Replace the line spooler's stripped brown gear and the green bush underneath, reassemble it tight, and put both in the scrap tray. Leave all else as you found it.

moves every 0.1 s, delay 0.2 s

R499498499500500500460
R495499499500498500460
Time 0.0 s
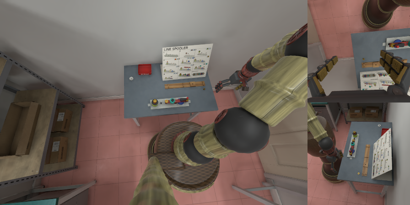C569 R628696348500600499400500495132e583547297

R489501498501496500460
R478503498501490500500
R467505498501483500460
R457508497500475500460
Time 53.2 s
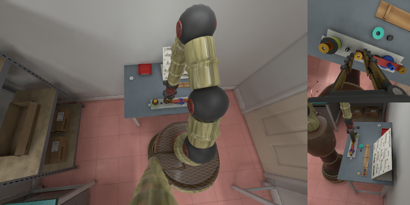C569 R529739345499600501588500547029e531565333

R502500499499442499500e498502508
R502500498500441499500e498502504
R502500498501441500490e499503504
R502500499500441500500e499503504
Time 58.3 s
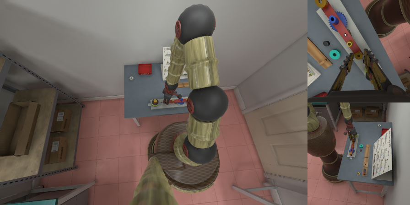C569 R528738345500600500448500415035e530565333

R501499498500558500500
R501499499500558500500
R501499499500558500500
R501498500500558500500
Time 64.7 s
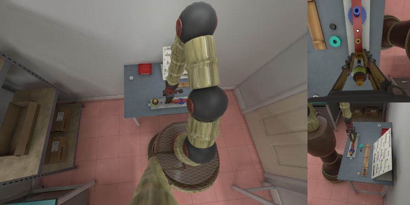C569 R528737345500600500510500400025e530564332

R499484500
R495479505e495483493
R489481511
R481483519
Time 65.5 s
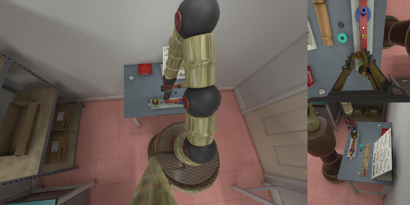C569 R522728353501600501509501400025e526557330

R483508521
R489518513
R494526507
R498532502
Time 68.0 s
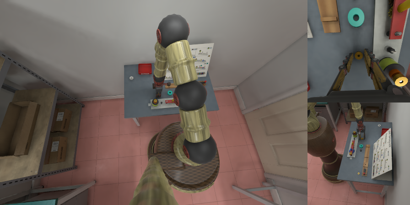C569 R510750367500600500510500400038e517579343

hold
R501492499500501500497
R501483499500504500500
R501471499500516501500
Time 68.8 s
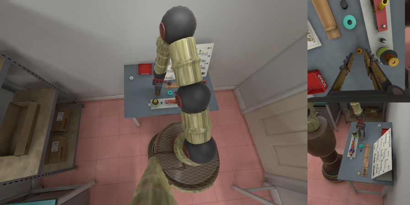C569 R510737367500600501479501402035e519569338

R527486493499542500500
R534493491499547500500
R537496490500552500500
R538498488500555500500
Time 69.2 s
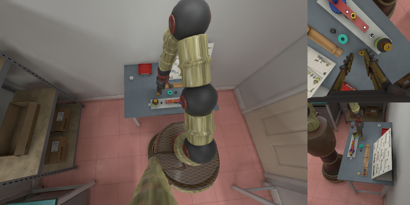C569 R519729365500600500426500432035e525560332

R538498488500556500500
R538498489500557500500
R538498489500557500500
R538497489499557500500
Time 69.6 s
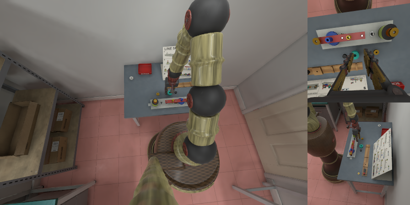C569 R534728360500600500400500509035e535558332

R538498488499557500500
R539498488500557499500
R540498489500556499500
R539498489500552500500
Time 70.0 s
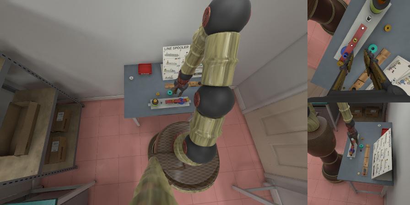C569 R550728356500600500442500581035e547557331

R537499488500548500500
R533504490500542500500
R527510492500536499500
R517518494499530499500
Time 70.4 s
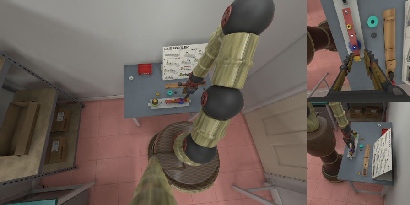C569 R566728351499600500515500599035e560556329

R508522497499524500500
R502519499500515500500
R500512499501507499500
R499505498
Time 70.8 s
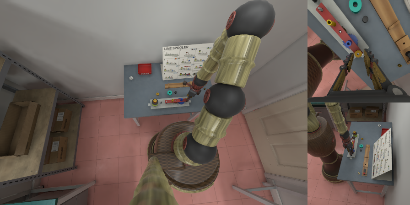C569 R572736350499600499554501584035e567563333

R499500498500501500484
R500498499500500500500
hold
hold
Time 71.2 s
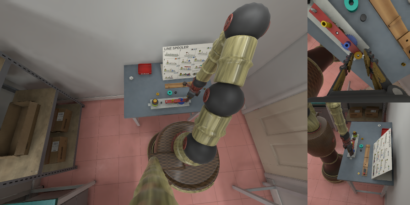C569 R572739349500600499557501582035e568566336

hold
hold
hold
hold
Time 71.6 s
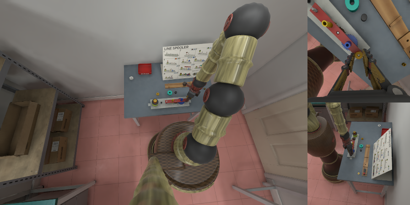C569 R572739349500600499557501582027e568566336

hold
R501498501501500500490
hold
hold
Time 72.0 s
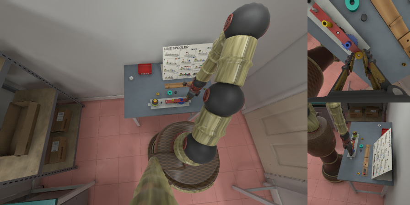C569 R572739349500600499557501582026e568566336

hold
hold
hold
hold
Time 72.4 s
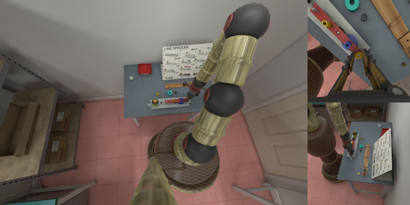C569 R572739349500600499557501582026e568566336

R501498501501476500500
R501498501501452500500
R501498501501442500500
R501498501501442500500
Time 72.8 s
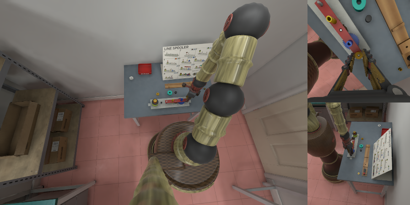C569 R572739349500600499536501593026e568566336

R501498501500442500500
R501498500500442500500
R501498500500442500500
R501498500500442500500
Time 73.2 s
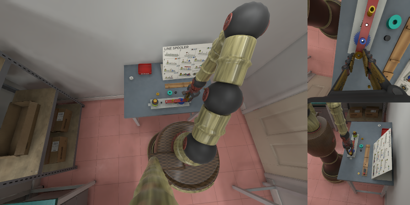C569 R572739349501600499452501588026e568566336

R501498500500442500500
R501498500500442500500
R502498500500442500500
R502498499500442500500
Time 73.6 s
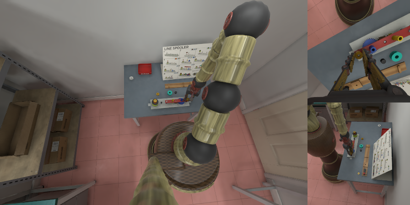C569 R572739349500600500402500521026e568565337

R502498499499443499500
R502498500499444499500
R502498500500447499500
R503498500500450499500
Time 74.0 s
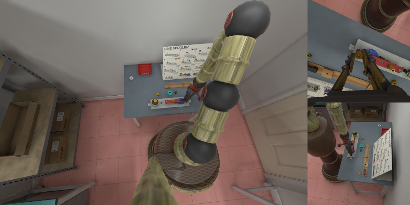C569 R572739349500600500420500440026e569565337

R503498500500454499500
R503498500500459499500
R503498500500463499500
R503498500500464499500
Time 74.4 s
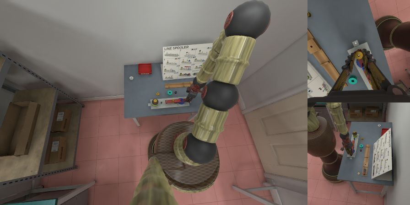C569 R572739349499600500479500402026e569565337

R503498501500463499500
R503498501500462499500
R503498501500463499510
R503498501500466499509
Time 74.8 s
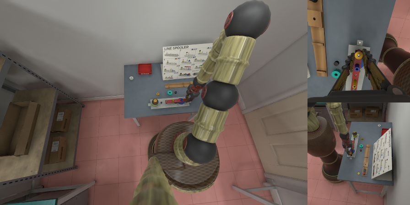C569 R572738349499600500534500406026e569565337

R503498501500469499500
R503498501500470499500
R501499499499476499500
R499499498499489500500
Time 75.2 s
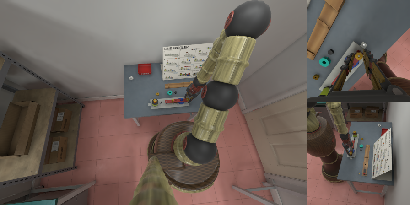C569 R572738350500600501575501433034e569565337

R499499497499509500500
R499500497499535501500
R499500497499553501500
R500500498499558500500
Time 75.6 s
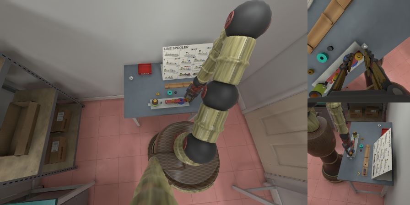C569 R572738350500600501576501435035e568565337

R500500498499557500500
R499500497499553501500
R499500497500549501500
R499500498500545501500
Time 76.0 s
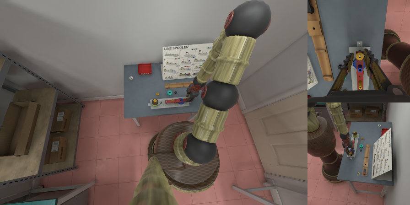C569 R572738350500600501501501400035e568565337

R499500497499541501500
R499500498499540500500
R500500498499541500500
R499500498500541501500
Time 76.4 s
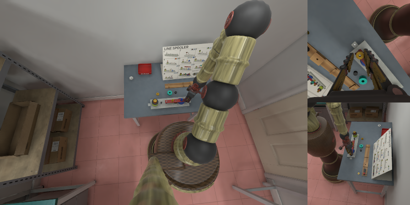C569 R572738350500600501439501421035e568565337

R499499498500543501500
R500499497500549501500e499502500
R500500497500554501500
R499500497500563501500
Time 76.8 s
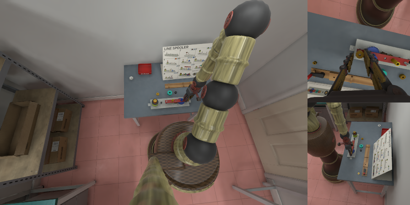C569 R572738350501600500404501473035e568565337

R499499498500566500500
R499499498500561500500
R500498499500559500500
R500498500500559500500
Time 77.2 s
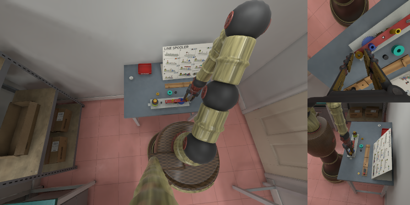C569 R572738349500600500417500556035e568565337

R500498500500558500500
R500499499499558500500
R500500498499558500500
R499500497499558500500
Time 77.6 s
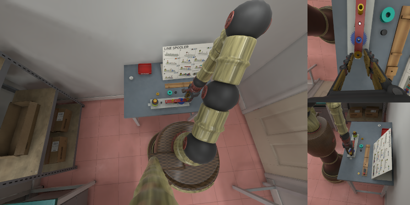C569 R572738350500600500491500600035e568565337

R499499497499558500500e500502501
R499499498499558500500
R499499498499567500484
R500499498500573500500
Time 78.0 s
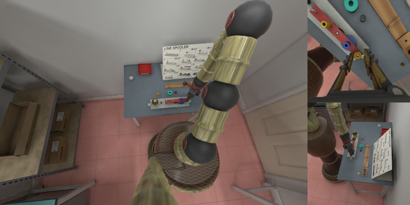C569 R572738350499600500563501578035e569565337

R500500498500559499500
R499500498500530499500
R499500497500500500500
R500500497500470499500
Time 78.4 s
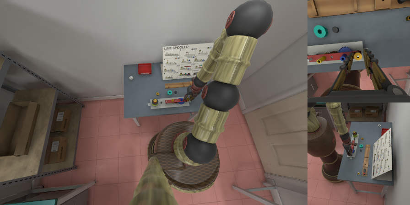C569 R572737350499600500600501499033e569564336

R502500497500449499500
R502500497500441499500
R503500497500440499500
R503500498500439500500
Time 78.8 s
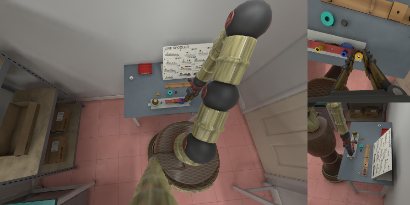C569 R572737350500600500589501546027e569564336

R504500498500439500490
R504499499500439500500
R503499500500440500500
R503499501500440500500
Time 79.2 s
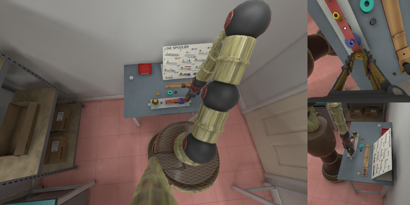C569 R572737349500600500521500598026e568564337

R503499501499439500500
R503499501499439500500
R503499501499440500500
R503499501499440500500
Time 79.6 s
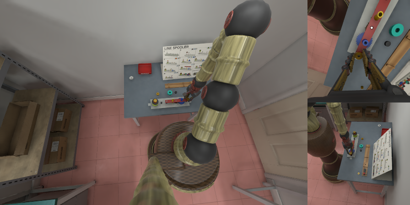C569 R572737349501600500437500578026e568564337

R503499501499439500500
R502499502499439500500
R502499502499440499500
R502499502499440499500
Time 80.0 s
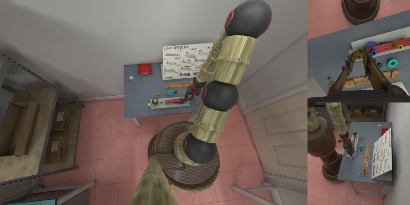C569 R572737349500600501400500501026e568564337

R502499502499441499500
R502499502499444499500
R501499501499447500500
R501499501499449500500e500502503
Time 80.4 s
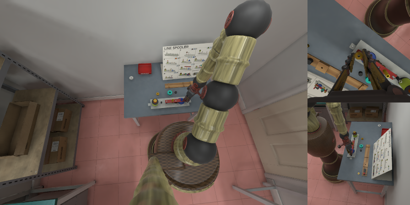C569 R572737349500600501434501425026e568564337

R501499501500450500500
R501499501500450500500
R501499501500449500500
R501499500500449500510e499503496
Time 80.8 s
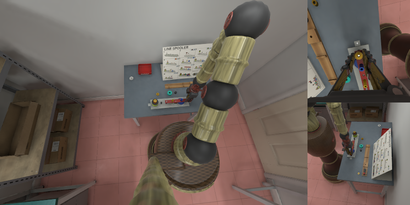C569 R572739349500600500502500400026e569566338

R501499500500446500509e498503496
R501499500500443499500e500502499
R501499500500453499500e501502501
R501499500500467499500e501502501
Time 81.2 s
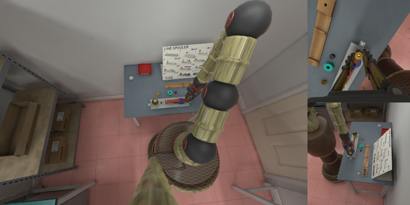C569 R572738349499600500561501421026e569565337

Re498503497
Re498503497
Re498503498
Re498504498
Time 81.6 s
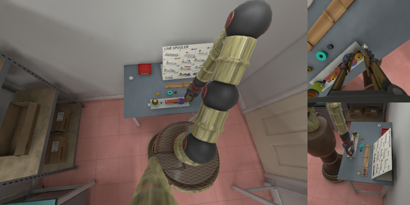C569 R572738350500600500585500447035e568565337

Re499504498
Re499503498
Re499503498
Re499503498
Re499503498
R499500497e501503501
Re500504501
Re500503502
R499500498e501503502
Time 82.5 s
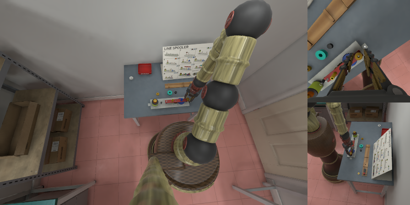C569 R572738349500600500585500447035e568564337

Re500503501
Re500503501
hold
hold
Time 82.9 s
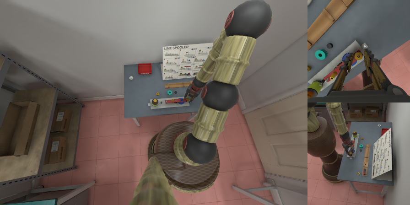C569 R572738349500600500585500447035e568565337

R499499499500519501500
R499499499500538501500
R500500498501543501500
R500500497501539500500
R499500498501537500500
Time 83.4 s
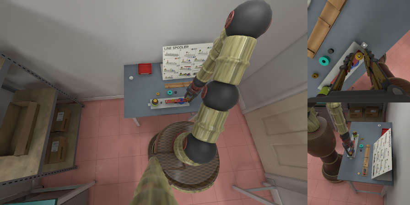C569 R572737350499600500567500426035e568564337

R499500498500536500500
R499500497500537501500
R500500497500539501500
R500500498500538500500
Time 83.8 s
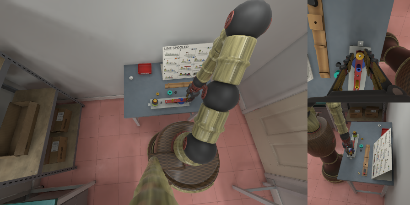C569 R572737350500600501516501401035e568564337

R499500497500533500500
R499500497500528500500
R499500497500525500500
R499500497500525500500
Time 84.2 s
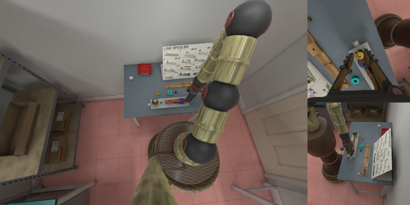C569 R572737350500600501461501408035e568564337

R500500497500525500500
R500500497500524501500
R499500497500523501500
R499500497500524500500
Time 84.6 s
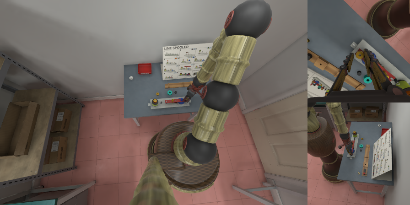C569 R572737350500600501429501429035e568564337

R499500497500524500500
R499501496500522500500
R499501496500513500500
R499501496
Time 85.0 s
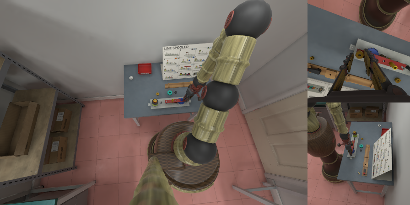C569 R572737350500600501409500459035e568564336

hold
R499500497500500500500
R499500497
hold
hold
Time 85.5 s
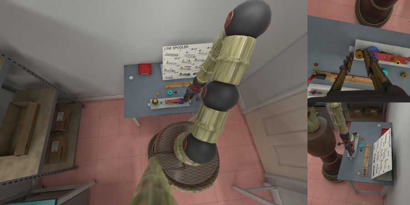C569 R572738349500600501405500470035e568565337

hold
hold
R499501495
hold
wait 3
